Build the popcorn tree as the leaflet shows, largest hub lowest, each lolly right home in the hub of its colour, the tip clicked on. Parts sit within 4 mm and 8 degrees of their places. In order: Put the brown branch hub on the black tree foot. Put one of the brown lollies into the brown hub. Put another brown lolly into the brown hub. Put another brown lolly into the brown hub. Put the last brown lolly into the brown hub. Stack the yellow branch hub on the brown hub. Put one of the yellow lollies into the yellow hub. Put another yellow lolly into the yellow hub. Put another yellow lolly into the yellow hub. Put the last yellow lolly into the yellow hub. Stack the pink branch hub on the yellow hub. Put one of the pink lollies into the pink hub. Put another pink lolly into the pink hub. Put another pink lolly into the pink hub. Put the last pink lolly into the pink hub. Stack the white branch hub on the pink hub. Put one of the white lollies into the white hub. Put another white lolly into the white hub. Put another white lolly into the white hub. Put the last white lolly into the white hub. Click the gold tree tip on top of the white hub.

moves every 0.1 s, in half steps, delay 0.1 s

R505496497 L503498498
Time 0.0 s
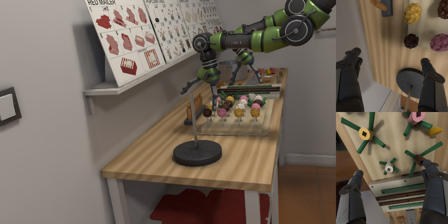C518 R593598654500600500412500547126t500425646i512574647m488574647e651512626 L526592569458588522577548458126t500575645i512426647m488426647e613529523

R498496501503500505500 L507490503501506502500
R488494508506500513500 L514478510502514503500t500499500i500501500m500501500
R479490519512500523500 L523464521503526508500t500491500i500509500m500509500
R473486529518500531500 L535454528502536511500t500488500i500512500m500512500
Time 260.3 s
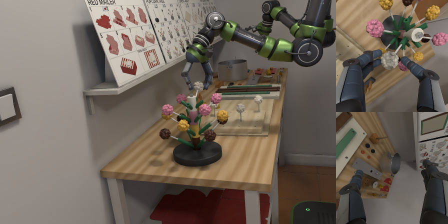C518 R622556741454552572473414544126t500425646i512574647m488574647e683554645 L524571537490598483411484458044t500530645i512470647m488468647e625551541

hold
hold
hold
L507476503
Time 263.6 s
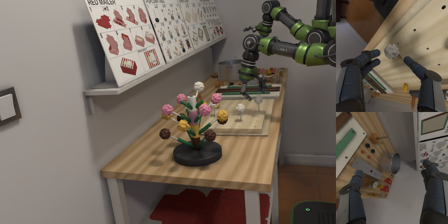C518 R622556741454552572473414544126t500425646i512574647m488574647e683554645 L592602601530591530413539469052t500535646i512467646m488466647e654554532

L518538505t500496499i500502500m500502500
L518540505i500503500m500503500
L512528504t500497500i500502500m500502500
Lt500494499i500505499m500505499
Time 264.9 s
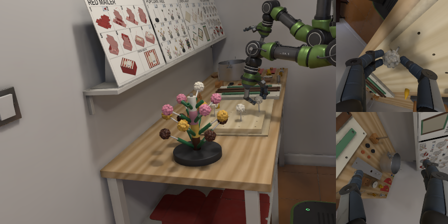C518 R622556741454552572473414544126t500425646i512574647m488574647e683554645 L595609602530591530413539469034t500525645i512475647m488475647e655554531

Li500507498m500508498
Lt500492498
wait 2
L502484499t500490497i500508498m500509498
L502466499t500489497i500509498
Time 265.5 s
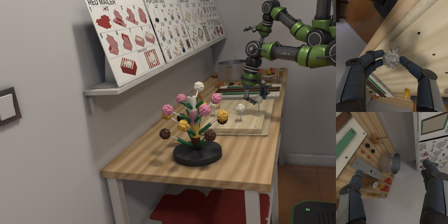C518 R622556741454552572473414544126t500425646i512574647m488574647e683554645 L595609602530591530413539469032t500524645i512475646m488475647e655554531

L502450499
L501442497m500509497
L501444497
L501452497
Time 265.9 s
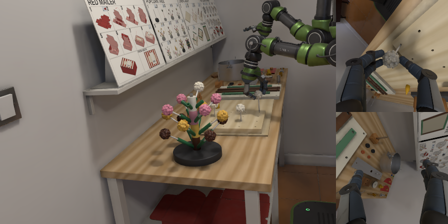C518 R622556741454552572473414544126t500425646i512574647m488574647e683554645 L595602602530591530413539469031t500523645i512476646m488476646e654554531

L502468499
hold
L502492499
hold
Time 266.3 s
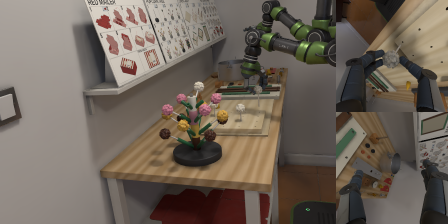C518 R622556741454552572473414544126t500425646i512574647m488574647e683554645 L594597602530591530413539469031t500523645i512476646m488476646e654554531

hold
hold
L493490478506496501500
L482480457512490500500
L468466425520482501500
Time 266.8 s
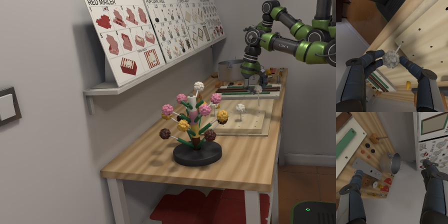C518 R622556741454552572473414544126t500425646i512574647m488574647e683554645 L594597602530591530413539469031t500523645i512476646m488476646e654554531

L457456404525476503500
L452444388529472508500
L449438381531468511500
L448432379530466517500
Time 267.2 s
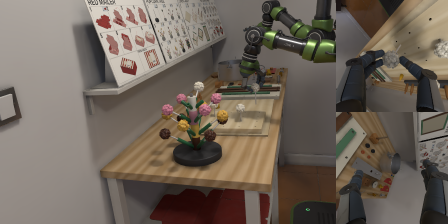C518 R622556741454552572473414544126t500425646i512574647m488574647e683554645 L588591590525586543417542464031t500523645i512476646m488476646e662553529

L448428379527466520500
L448426379525466524500
L449426381523466528500
L448426379519468533500
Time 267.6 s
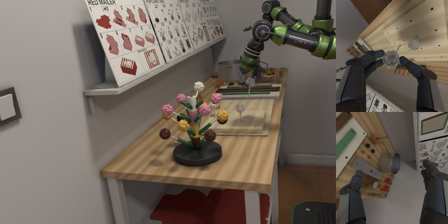C518 R622556741454552572473414544126t500425646i512574647m488574647e683554645 L580580572509580560420541457031t500523645i512476646m488476646e671551534

L448428379516468535500
L449432376512472537500
L449436376511472538500
L448442374506476539500
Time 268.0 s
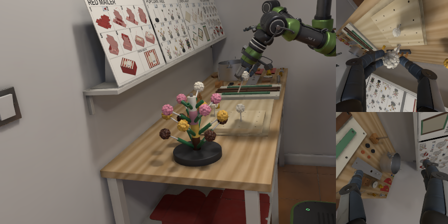C518 R622556741454552572473414544126t500425646i512574647m488574647e683554645 L571569554485573567422532447031t500523645i512476646m488476646e673550543

L446448373504476540500
L443458370503480538500
L440470367504482536500
L439486365503486531500
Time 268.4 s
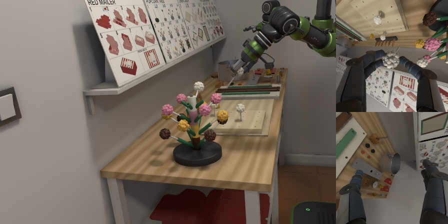C518 R622556741454552572473414544126t500425646i512574647m488574647e683554645 L562560535463565566423518439031t500523645i512476646m488476646e666552548

L440500367504488528500
L444514377506490525500
L448524393507490522500
L452530426
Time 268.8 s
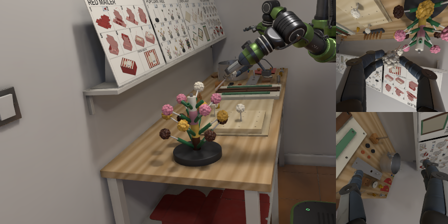C518 R622556741454552572473414544126t500425646i512574647m488574647e683554645 L552559515449556565425508434031t500523645i512476646m488476646e655554544

L455532460
L467524486
L480516499501498502500
hold
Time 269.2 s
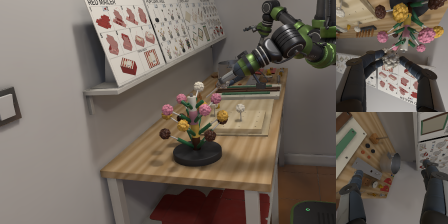C518 R622556741454552572473414544126t500425646i512574647m488574647e683554645 L544564506444552565427506432031t500523645i512476646m488476646e649554540

hold
hold
hold
hold
hold
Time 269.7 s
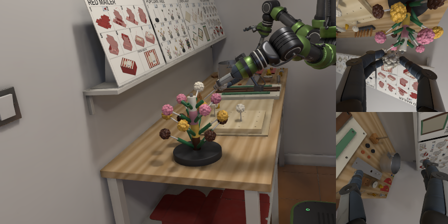C518 R622556741454552572473414544126t500425646i512574647m488574647e683554645 L543565507443551565427506432031t500523645i512476646m488476646e649554539

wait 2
L503504501
L501508502499500503500
L499510503
hold
L499504503
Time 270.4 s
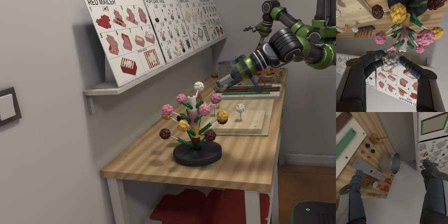C518 R622556741454552572473414544126t500425646i512574647m488574647e683554645 L543566507443551565427505432031t500523645i512476646m488476646e650554540

L498502501
hold
hold
L502498499
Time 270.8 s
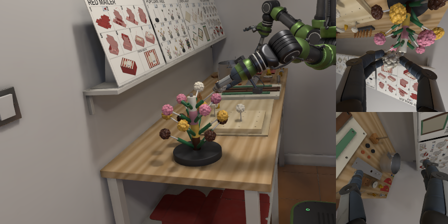C518 R622556741454552572473414544126t500425646i512574647m488574647e683554645 L542567507443551565427505432031t500523645i512476646m488476646e650554540

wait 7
L500500500
Lt500490497i500509497m500509498
L498500501
L497502502
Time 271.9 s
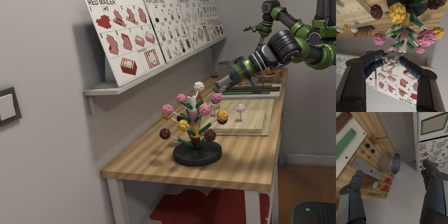C518 R622556741454552572473414544126t500425646i512574647m488574647e683554645 L542567507443551565427505432031t500523645i512476646m488476646e650554540

hold
L497502502
hold
hold
